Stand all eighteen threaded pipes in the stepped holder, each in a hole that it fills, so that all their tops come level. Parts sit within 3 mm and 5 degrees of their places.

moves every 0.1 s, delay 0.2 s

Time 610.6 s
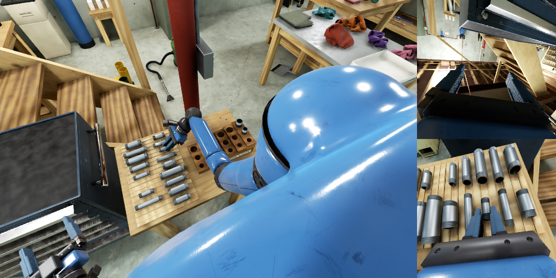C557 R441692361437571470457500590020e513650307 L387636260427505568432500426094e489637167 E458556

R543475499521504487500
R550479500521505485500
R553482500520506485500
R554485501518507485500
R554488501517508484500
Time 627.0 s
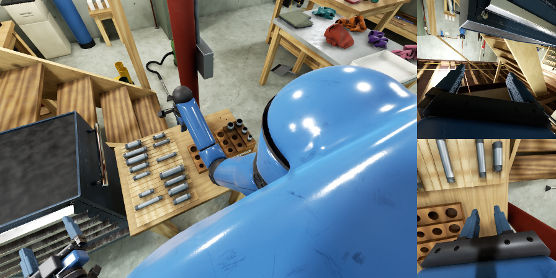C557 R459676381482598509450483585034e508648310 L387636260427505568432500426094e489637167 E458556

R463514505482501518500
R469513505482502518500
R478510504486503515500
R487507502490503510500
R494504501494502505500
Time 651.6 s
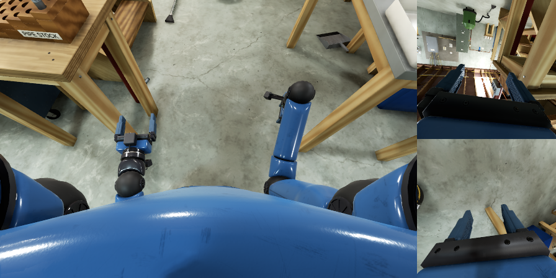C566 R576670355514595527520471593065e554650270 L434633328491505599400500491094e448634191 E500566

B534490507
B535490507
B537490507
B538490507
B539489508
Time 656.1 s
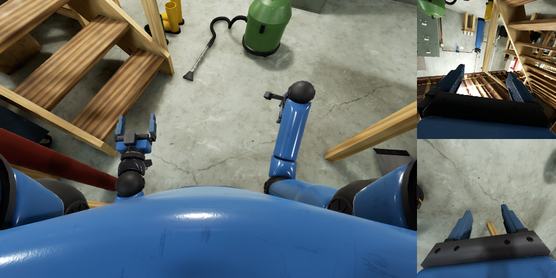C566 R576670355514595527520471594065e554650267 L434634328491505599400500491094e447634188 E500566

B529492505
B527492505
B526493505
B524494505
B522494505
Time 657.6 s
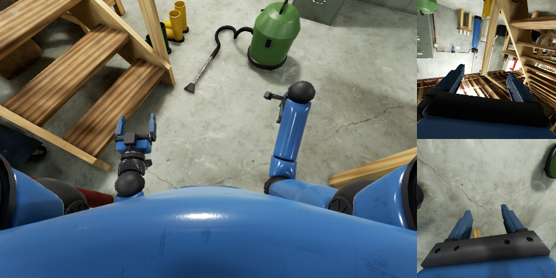C566 R576670355514595527520471593065e554650269 L434633328491505599400500491094e448634190 E500566

hold
hold
hold
B501499503
B502498508
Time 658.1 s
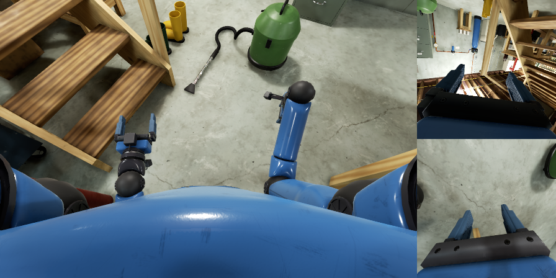C566 R576670355514595527520471593065e554650270 L434633328491505599400500491094e448634191 E500566

B503497514
B504495519
B506493525
B507492530
B509491536
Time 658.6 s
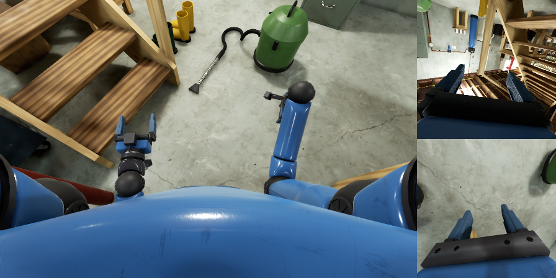C566 R576670355514595527520471593065e555650269 L434633328491505599400500491094e447634191 E500566

B510490541
B511489546
B512488550
B513486555
B514485559
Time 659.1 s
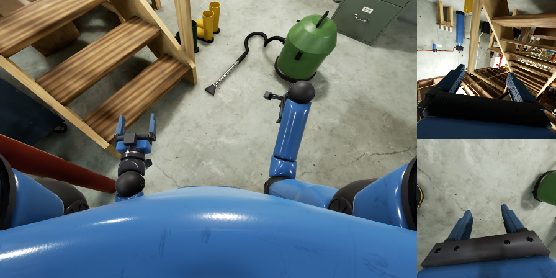C566 R576670355514595527520471593065e555650268 L434633328491505599400500491094e447634191 E500566

B515485563
B516484567
B517483570
B517483573
B518482575
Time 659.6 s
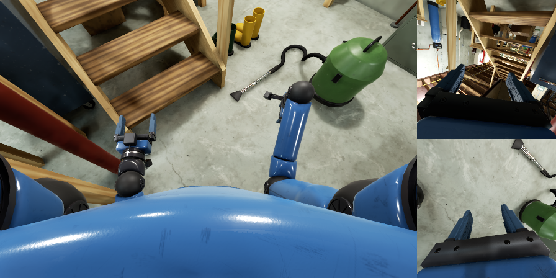C566 R576670355514595527520471593065e554650269 L434633328491505599400500491094e448634190 E500566

B519481578
B520481580
B520481582
B520480582
B520480583
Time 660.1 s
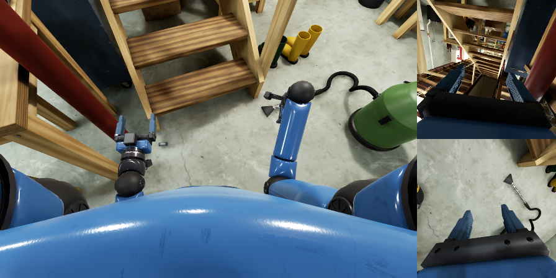C566 R576670355514595527520471593065e554650267 L434633328491505599400500491094e445634191 E500566

B520480584
B520480584
B520480583
B520480582
B520481581
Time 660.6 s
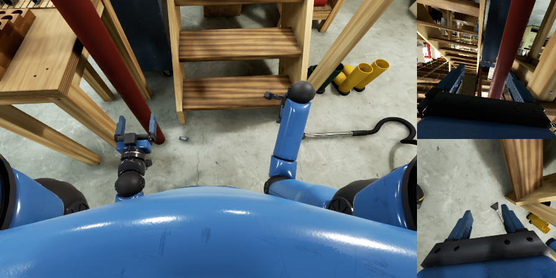C566 R576670355514595527520471593065e555650267 L434633328491505599400500491094e446634191 E500566

B520481580
B519481578
B518482576
B517483573
B517483569
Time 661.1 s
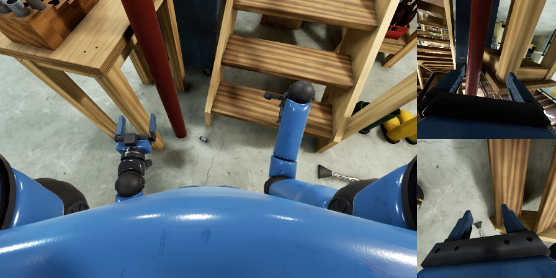C566 R576670355514595527520471594065e554650267 L434633328491505599400500491094e446634191 E500566

B516483566
B515485563
B514486559
B513487555
B512487551
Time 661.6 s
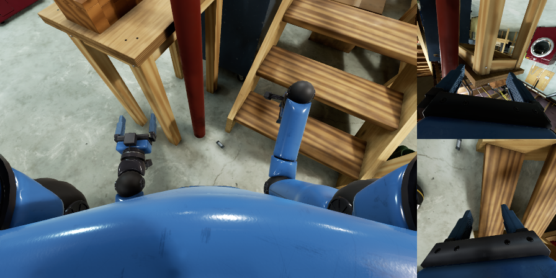C566 R576670355513595527520471594065e554650269 L434633328491505599400500491094e448634190 E500566

B511488546
B509490540
B508492535
B507493530
B506493525
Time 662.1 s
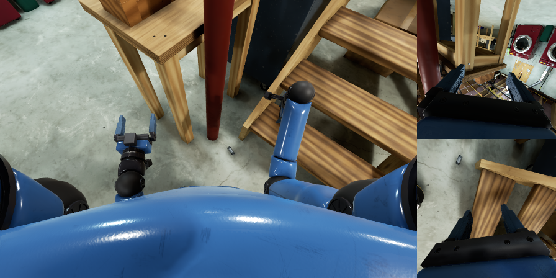C566 R576670355514595527520471594065e554650268 L434633328491505599400500491094e447634190 E500566

B504495519
B503496514
B502498508
hold
hold
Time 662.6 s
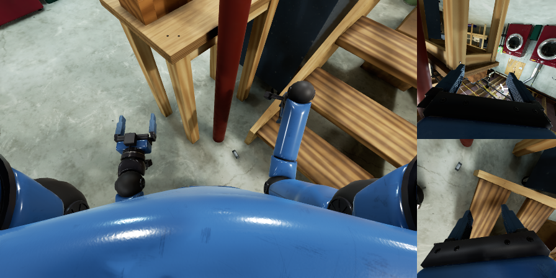C566 R576670355514595527520471593065e554650269 L434633328491505599400500491094e448634190 E500566

hold
R496508502501502502482
R492518504503504505500
R487530506504506508500
R482539506504508510500
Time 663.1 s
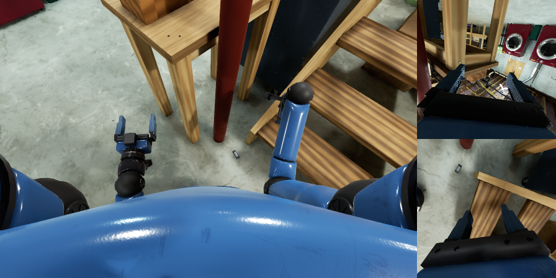C566 R575671355513595527522471593065e554651269 L434633328491505599400500491094e448634190 E500566

R477546503505511513500
R474550500505514516500
R473552495505516517500
R474552491504517517500
R475550487503518518500
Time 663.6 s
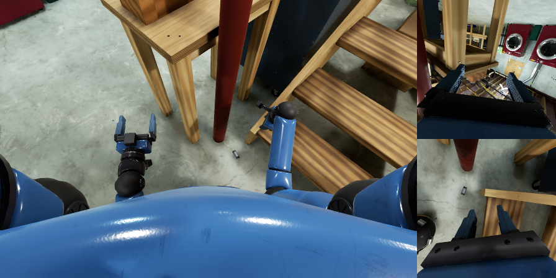C566 R563697357496594534549472583047e552652260 L434633328491505599400500491094e448634190 E500566

R476548484502520518500
R479544482501520516500
R483537481501518515500
R488528484500515512500
R492519488500511508500
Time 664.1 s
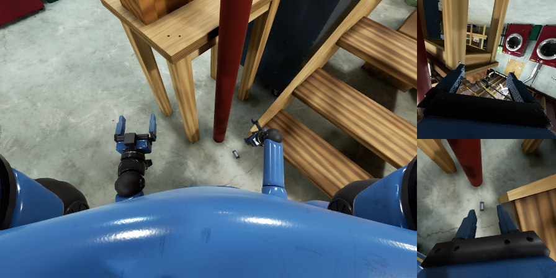C566 R551723349480589542581491558047e550653248 L434633328491505599400500491094e448634190 E500566

R495510493500506504500
R498505496
R500501499500501500500
R500500500
hold
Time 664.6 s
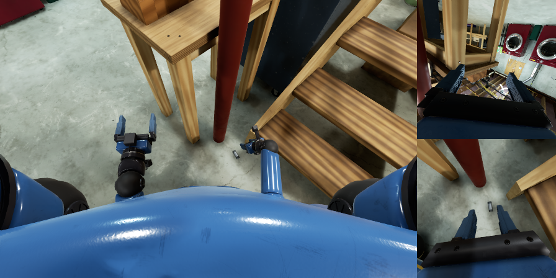C566 R548731344477587544589500546047e549653243 L434633328491505599400500491094e448634190 E500566

hold
L500500500
R500502500 L500503500
R500507500e500508500 L500508500e500508500
R500513500e500515500 L500513500e500515500
R500518500e500519500 L500517500e500519500
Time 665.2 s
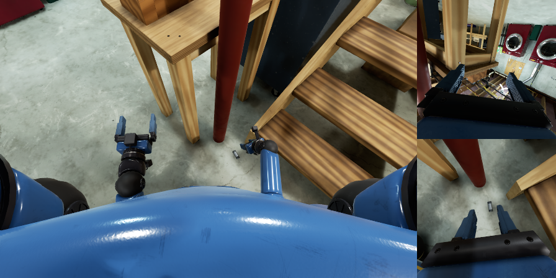C566 R548731344477587545589500546047e549653243 L434634328491505599400500491094e448634190 E500566

R500522500e500520501 L500521500e500519500
R500525500e500520502 L500525500e500520500
R500522500e500520501 L500522500e500520500
R500521500e500520501 L500521500e500520500
R500519500e500520500 L500519500e500520500
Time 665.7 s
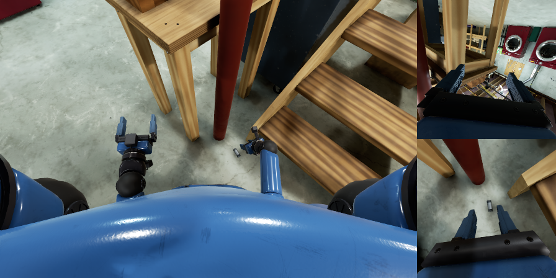C566 R548732344477587545589499546047e550653244 L434635328491505599400500491094e448634190 E500566

R500519500e500520500 L500519500e500520500
R500520499e500520500 L500520500e500520500
R500519499e500520500 L500519500e500520500
R500519500e500520500 L500519500e500520500
R500519500e500520500 L500519500e500520500
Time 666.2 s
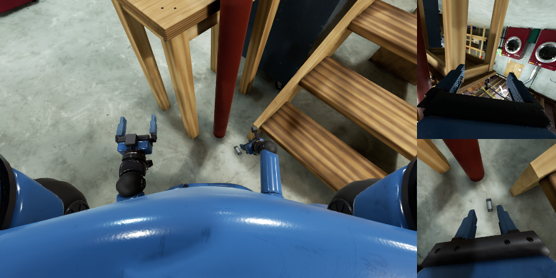C566 R548732344477587545589500546047e550652244 L434635328491505599400500491094e448633190 E500566

R500519500e500520500 L500519500e500520500
R500519500e500520500 L500519500e500520500
R500519500e500520500 L500520500e500520500
R500520500e500520501 L500520500e500520500
R500520500e500520501 L500520500e500520500
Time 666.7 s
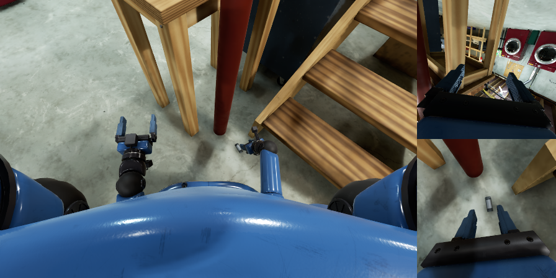C566 R548732344477587545589500546047e549652244 L434635328491505599400500491094e448633190 E500566

R500519500e500520500 L500519500e500520500
R500519500e500520500 L500519500e500520500
R500519500e500520500 L500519500e500520500
R500516500e500520499 L500516500e500520500
R500510500e500517498 L500510500e500517500
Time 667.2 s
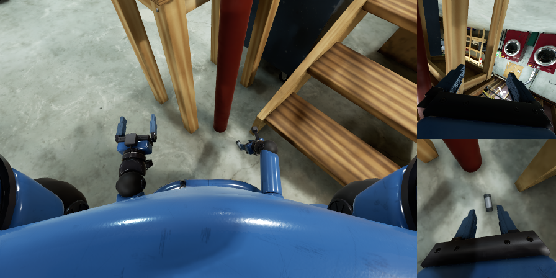C566 R548732344477587545589500546047e550652244 L434635328491505599400500491094e448633190 E500566

R500505500e500509499 L500504500e500509500
L500501500
R500500500
hold
hold
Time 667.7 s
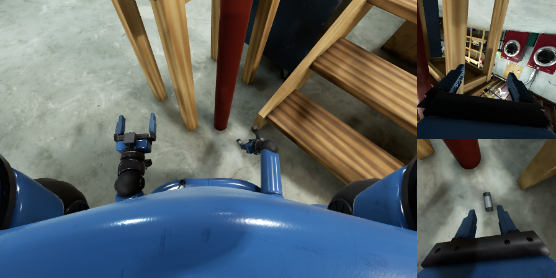C566 R548730344477587545589500546047e549653243 L434633328491505599400500491094e448634190 E500566

R500509502
R499518505
R499521506
R499520505
R497516507
R496513509
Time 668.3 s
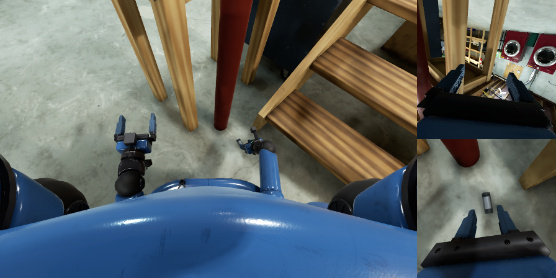C566 R547737346477587544589500546047e550653247 L434633328491505599400500491094e448634190 E500566

R497515508
R497518505
R498517502
R500514501
R500510500
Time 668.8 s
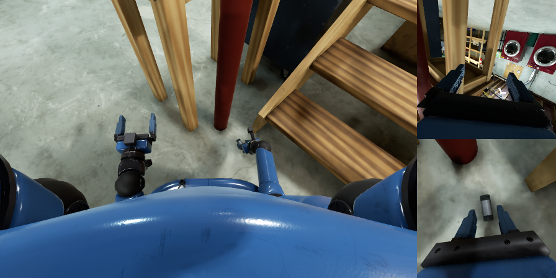C566 R546746349477587545589500546047e551653256 L434633328491505599400500491094e448634190 E500566

R500506500
hold
R500500500
R500499500500500501469
hold
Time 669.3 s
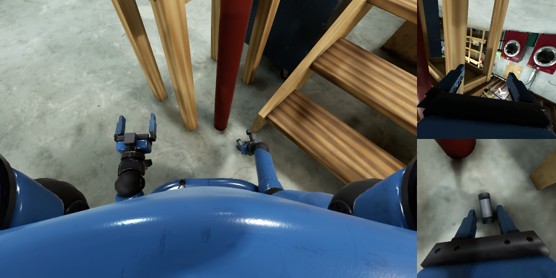C566 R545751350477587545589500546047e551652260 L434633328491505599400500491094e448634190 E500566

R500500500500500500500
hold
hold
hold
hold
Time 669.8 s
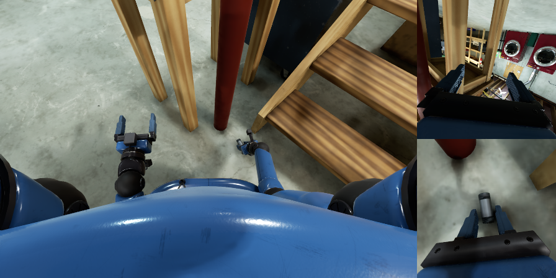C566 R545751350477587545589500546033e551652260 L434633328491505599400500491094e448634190 E500566

hold
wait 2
R500493500
R500484500
R500475500
R500469500
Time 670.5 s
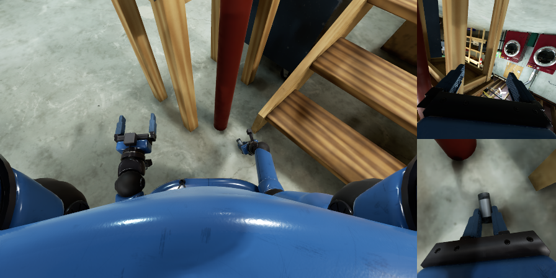C566 R545749350477587545589500546026e551653259 L434633328491505599400500491094e448634190 E500566

R500466500
R500467500
R500474500
R500482500
R500490501
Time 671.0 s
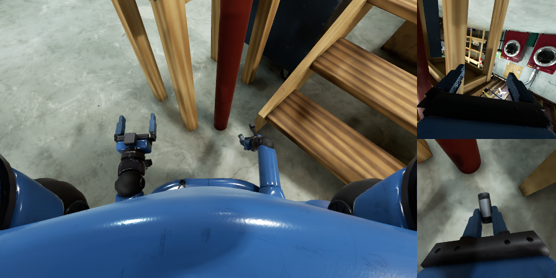C566 R545732349477587544589500546026e550653250 L434633328491505599400500491094e448634190 E500566

hold
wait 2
R500498500 L500497500
R500494500e500494500 L500494500e500494500
R500489500e500488500 L500490500e500488500
R500486500e500485500 L500486499e500484499
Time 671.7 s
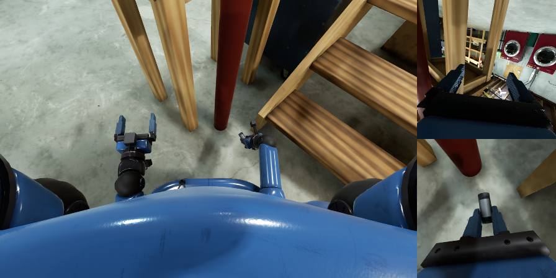C566 R546728350477587544589500546026e550653248 L434633328491505599400500491094e448634190 E500566

R500483500e500483500 L500483499e500482500
R500479500e500481499 L500479500e500481500
R500475500e500480498 L500476500e500481501
R500475500e500480498 L500475500e500481501
R500478500e500480499 L500478500e500480500
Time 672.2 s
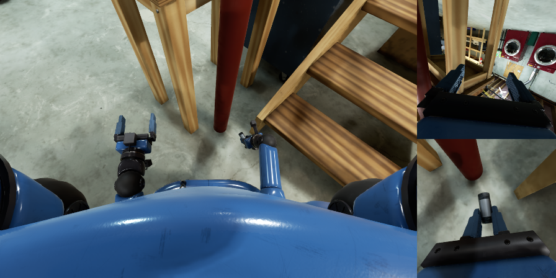C566 R546728350477587544589500546026e550653248 L434633328491505599400500491094e448634190 E500566

R500481500e500480500 L500481500e500480500
R500481500e500480500 L500481500e500480500
R500479500e500480500 L500480500e500480500
R500478500e500480499 L500479500e500480500
R500480500e500480500 L500480500e500480500
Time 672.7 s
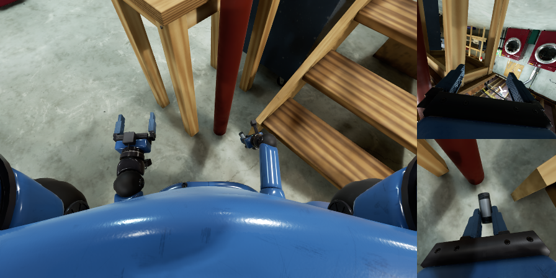C566 R546727350477587544589500546026e550653247 L434632328491505599400500491094e448634190 E500566

R500480500e500480500 L500480500e501480500
R500480500e500480500 L500480500e501480500
R500480500e500480500 L500480500e500480500
R500480500e500480500 L500480500e500480500
R500479500e500480500 L500480500e500480500
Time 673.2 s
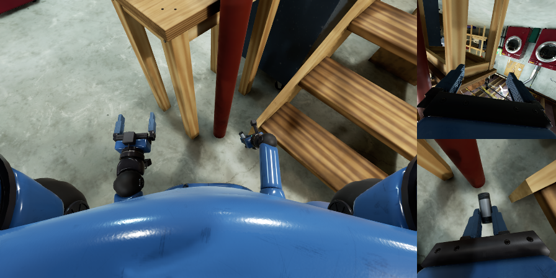C566 R546727350477587544589500546026e550653247 L434632328491505599400500491094e448634190 E500566

R500480500e500480500 L500481500e500480500
R500480499e500480500 L500480500e500480500
R500480500e500480500 L500480500e500480500
R500479500e500480500 L500479500e500480500
R500478500e500480500 L500479500e500480500
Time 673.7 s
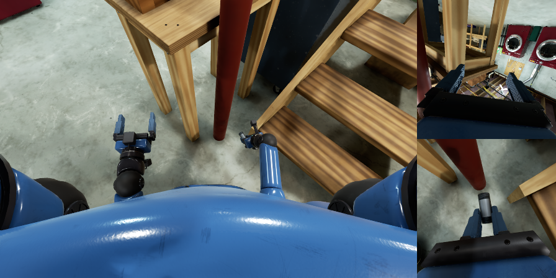C566 R546727350477587544589500546026e550653247 L434632328491505599400500491094e448634190 E500566

R500480500e500480500 L500480500e500480500
R500481500e500480500 L500481499e500480500
R500481500e500480500 L500481499e500480499
R500479500e500480500 L500479500e500480500
R500479500e500480500 L500479500e500480501
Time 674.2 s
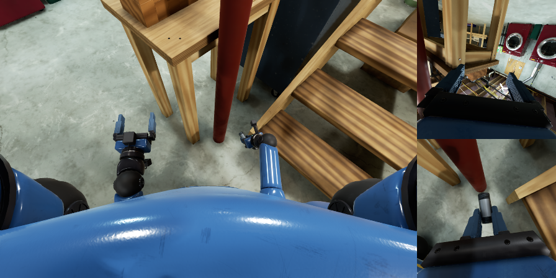C566 R546727350477587544589500546026e550653247 L434632328491505599400500491094e448634190 E500566

R500480500e500480500 L500480500e500480500
R500480500e500480500 L500481500e500480500
R500480500e500480500 L500481500e500480500
R500480500e500480500 L500481500e500480500
R500483500e500480501 L500483500e500480500
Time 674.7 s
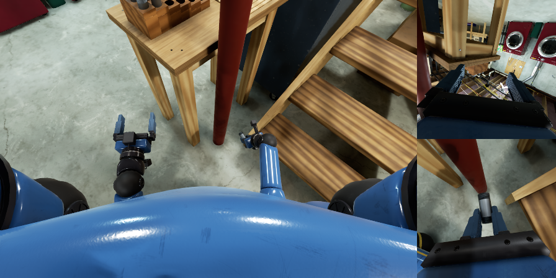C566 R546727350477587544589500546026e550653247 L434632328491505599400500491094e448634190 E500566

R500487500e500481502 L500487500e500481500
R500490500e500487501 L500491500e500487500
L500495500
hold
hold
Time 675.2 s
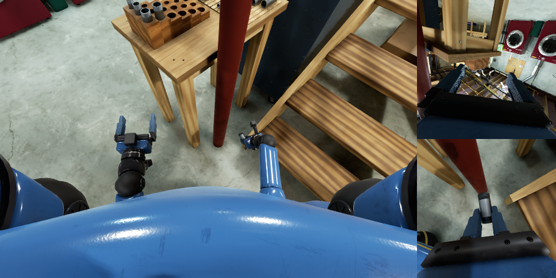C566 R546729350477587545589500546026e550653248 L434634328491505599400500491094e448634190 E500566

R500498500
hold
hold
R500498500 L500498500
R500495500e500496500 L500495500e500495500
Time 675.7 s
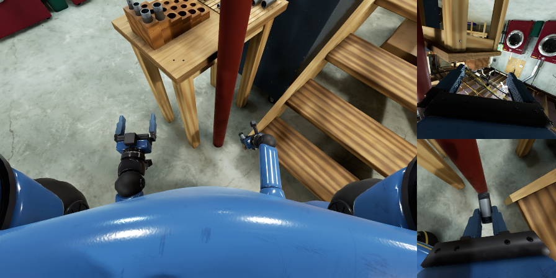C566 R546728350477587544589500546026e550653248 L434633328491505599400500491094e448634190 E500566

R500492500e500491500 L500492499e500491500
R500488500e500487500 L500488499e500487500
R500484500e500484500 L500484500e500484500
R500480500e500481499 L500480500e500481500
R500477500e500480499 L500478500e500480500
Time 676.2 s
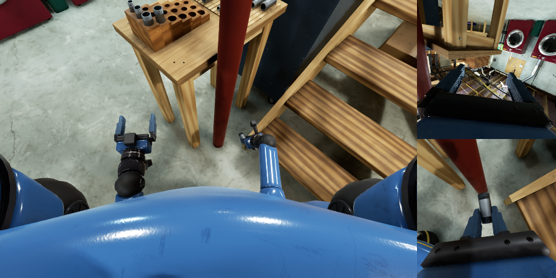C566 R546728350477587545589500546026e550653248 L434633328491505599400500491094e448634190 E500566

R500473499e500480498 L500474500e501480500
R500474499e500480498 L500475500e501480501
R500479500e500480500 L500479500e500480500
R500481500e500480501 L500480500e500480500
R500479500e500480500 L500480500e500480500
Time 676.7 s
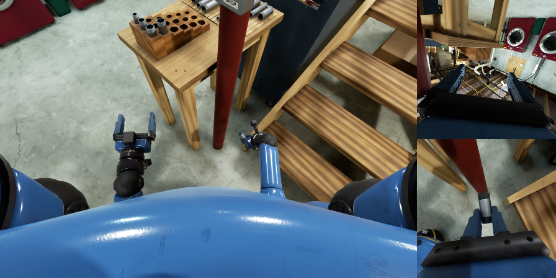C566 R546726350477587544589500546026e550653247 L434632328491505599400500491094e448634191 E500566

R500479500e500480500 L500479500e500480500
R499480500e500480500 L500480500e500480500
R499479500e500480500 L500480500e500480500
R500480500e500480500 L500480500e500480500
R501481500e500480500 L500481499e500479499
